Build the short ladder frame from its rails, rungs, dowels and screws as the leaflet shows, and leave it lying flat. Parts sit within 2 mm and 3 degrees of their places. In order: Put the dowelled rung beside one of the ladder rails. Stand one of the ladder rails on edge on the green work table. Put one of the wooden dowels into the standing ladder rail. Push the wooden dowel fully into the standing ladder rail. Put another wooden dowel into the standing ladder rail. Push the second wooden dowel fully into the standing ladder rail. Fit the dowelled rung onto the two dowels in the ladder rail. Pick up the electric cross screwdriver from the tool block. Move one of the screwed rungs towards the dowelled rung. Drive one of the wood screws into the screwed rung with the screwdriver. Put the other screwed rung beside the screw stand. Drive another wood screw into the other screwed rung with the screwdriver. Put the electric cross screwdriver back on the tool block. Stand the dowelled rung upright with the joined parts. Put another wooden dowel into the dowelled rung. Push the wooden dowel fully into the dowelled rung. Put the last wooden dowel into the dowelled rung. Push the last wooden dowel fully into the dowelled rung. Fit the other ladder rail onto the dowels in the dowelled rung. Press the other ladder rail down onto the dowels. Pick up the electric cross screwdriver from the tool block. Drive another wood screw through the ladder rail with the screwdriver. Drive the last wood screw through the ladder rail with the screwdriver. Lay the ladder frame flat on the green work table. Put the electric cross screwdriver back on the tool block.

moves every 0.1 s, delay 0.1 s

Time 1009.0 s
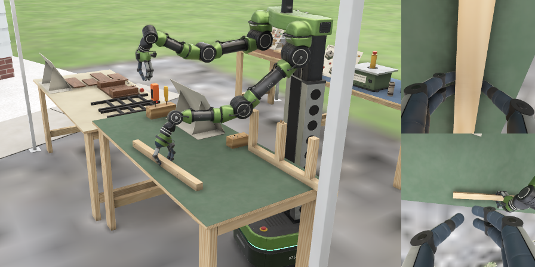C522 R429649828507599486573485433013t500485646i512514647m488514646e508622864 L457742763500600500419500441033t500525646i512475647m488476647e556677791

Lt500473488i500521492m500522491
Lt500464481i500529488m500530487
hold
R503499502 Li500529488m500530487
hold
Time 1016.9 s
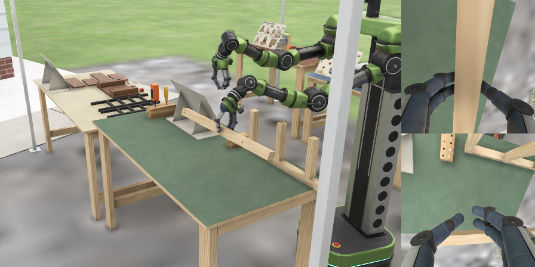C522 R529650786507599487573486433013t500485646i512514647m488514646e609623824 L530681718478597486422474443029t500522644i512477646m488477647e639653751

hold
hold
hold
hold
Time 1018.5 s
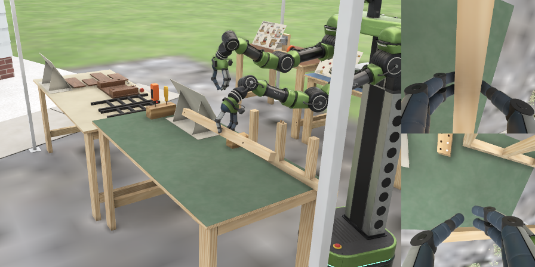C522 R526650787502597476576483437013t500485646i512514647m488514646e608631828 L530681719478596486422474443029t500523644i512477646m488477647e639653751

R493498523464492522500
R510496526463493522500
R532495526465494519500 L509494502498498504500
R550497525466494515500 L519490504495496509500
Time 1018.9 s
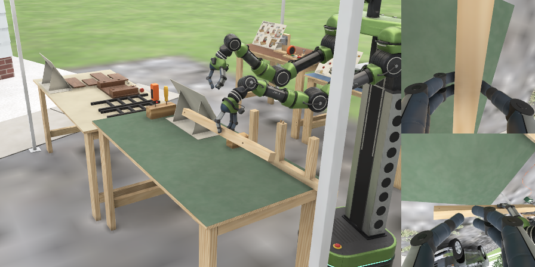C522 R523649794485577438586479453013t500485646i512514647m488514646e613659844 L530681719478596486422474443029t500523644i512477646m488477647e640654751

R564500521470495510500 L534485509491493514500
R570503517473496505500 L549481515488492517500
R572506512477496500500 L560478519485490516500
R571508509479497497500 L566479522484490513500
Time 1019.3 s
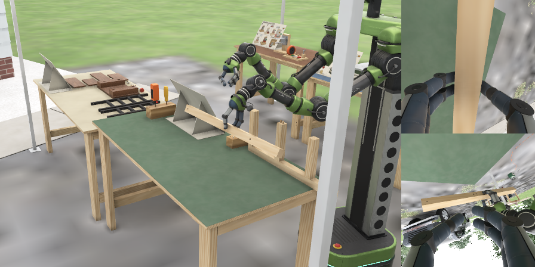C522 R543649801480549415590475465013t500485646i512514647m488514646e629683856 L541676722464589473433455441029t500523644i512477646m488477647e653675758

R570510506481497494500 L567481521483489511500
R570511503482497491500 L567485520483488509500
R570513501483498488500 L568488518482487509500
R570514499483498485500 L569490517481486510500
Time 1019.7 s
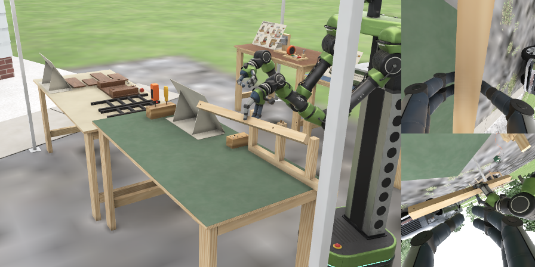C522 R567652803486530406589462474013t500485646i512514647m488514646e647696862 L564669730458576451447435445029t500522644i512476646m488477647e669690767

R569516496483499481500 L569493514480485513500
R568518494483500477500 L570494512478486516500
R565524491483503472500 L567496510477490520500
R561530488482505466500 L563498510475496523500
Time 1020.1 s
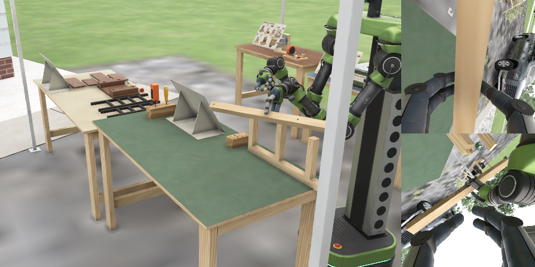C522 R591657803490513401577438484013t500485646i512514647m488514646e669704866 L587667734457555428468416456029t500522644i512476646m488477647e691701771

R551539484483507461500 L555501511475504525500
R538547481484510459500 L548505514476512524500
R523555479487512459500 L539512520479521519500i500531486m500532485
R511561479489514462500 L533520524482527514500
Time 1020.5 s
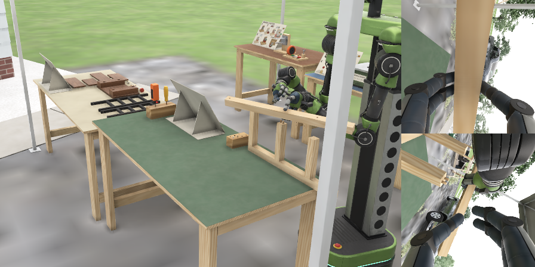C522 R607670797482499402540409493013t500485646i512514647m488514646e692707871 L605666738442518421493402483029t500522644i512476646m488477647e720707765

R503564479492514467500 L527525526486529509500
R498565480495514471500 L523527524491526504500
R496559483497512477500 L516521518495519501500
R496550487498510482500 L509512510
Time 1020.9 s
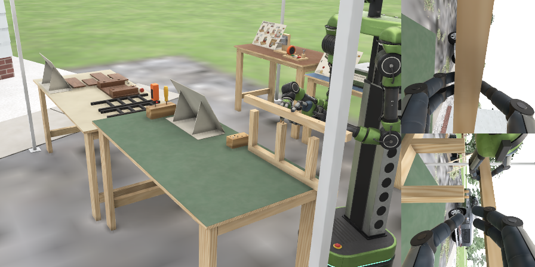C522 R608692790466501406500400499013t500485646i512514647m488514646e700706875 L614674748418500442500400499029t500522644i512477646m488477646e744704760

R497534492499507489500 L503504504499504500500
R499518496
R500505499
hold
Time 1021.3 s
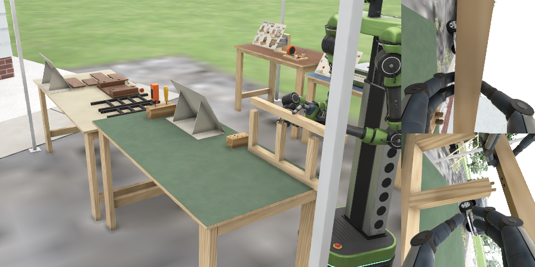C522 R606704787459505409487401501013t500485646i512514647m488514646e701706876 L615676749415500447500400501029t500523644i512477646m488477646e746704760

hold
hold
hold
R500499500 L501499500
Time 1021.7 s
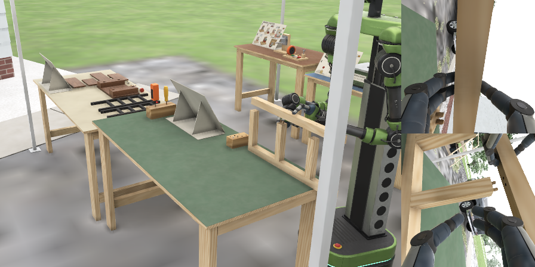C522 R606704787459505409487401501013t500485646i512514647m488514646e701706876 L615676749415500447500400501029t500523644i512477646m488477646e746704760

L500500500
R500499500
hold
hold
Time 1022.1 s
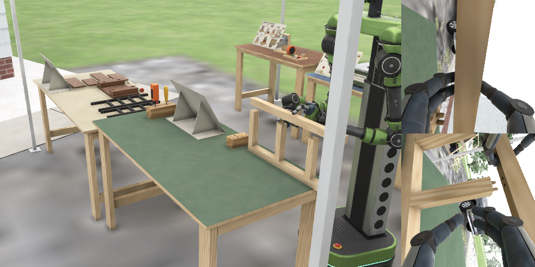C522 R606704787459505409487401501013t500485646i512514647m488514646e701706875 L615676749415500447500400501029t500523644i512477646m488477646e746704760

hold
L498498508
L494498515
L490498521
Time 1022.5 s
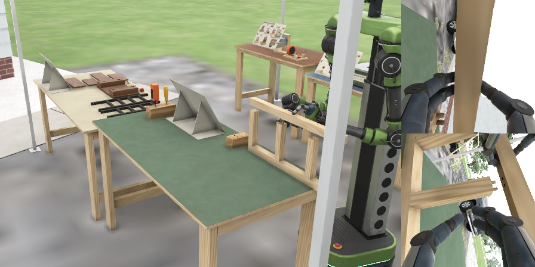C522 R606704787459505409487401501013t500485646i512514647m488514646e701706875 L614676750415500447500400501029t500523644i512477646m488477646e744704759

L488498523
L488498523
L489498522
L493499515
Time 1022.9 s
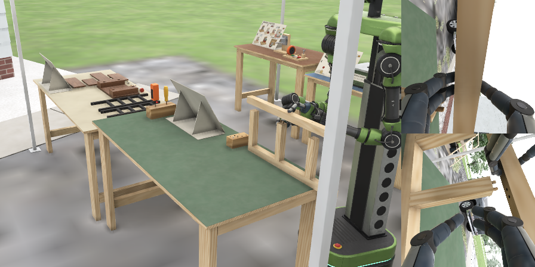C522 R606704787459505409487401501013t500485646i512514647m488514646e701706875 L610676758415500447500400501029t500523644i512477646m488477646e737706760

hold
hold
hold
L497498507500501499500t500469486
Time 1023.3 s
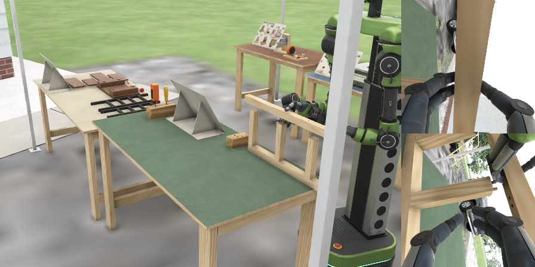C522 R606704787459505409487401501013t500485646i512514647m488514646e701706875 L608676760415500447500400501029t500523644i512477646m488477646e735706760

L492498515
L488499521
L488499521
L493499515
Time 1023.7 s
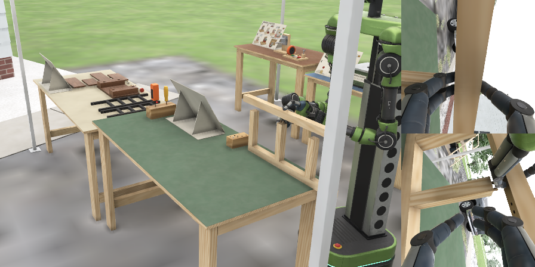C522 R606704787459505409487401501013t500485646i512514647m488514646e701706875 L605676765415501448499400500029t500523644i512477646m488477646e730706762

hold
L500498502500501500500
hold
hold
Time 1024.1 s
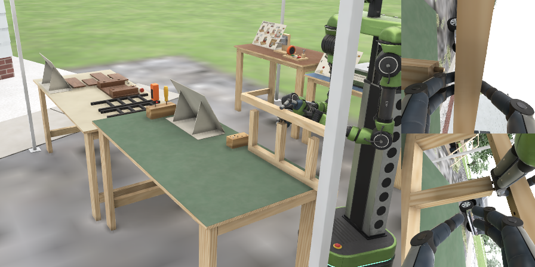C522 R606704787459505409487401501013t500485646i512514647m488514646e701706875 L603676768415501448499400501029t500523644i512477646m488477646e729707762

L506496492
L511494485500501501500
L516494477
L517496474
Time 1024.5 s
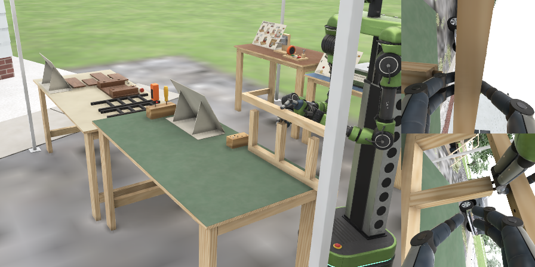C522 R606704787459505409487401501013t500485646i512514647m488514646e701706875 L605675765414501449499400500029t500523644i512477646m488477646e733706761

L518498473
L517500473
L517502474
L516503477
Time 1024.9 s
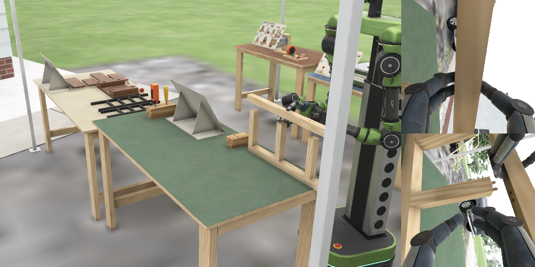C522 R606704787459505409487401501013t500485646i512514647m488514646e701706875 L611675756414501449499400500029t500523644i512477646m488477646e742705759

L511503484
hold
hold
hold
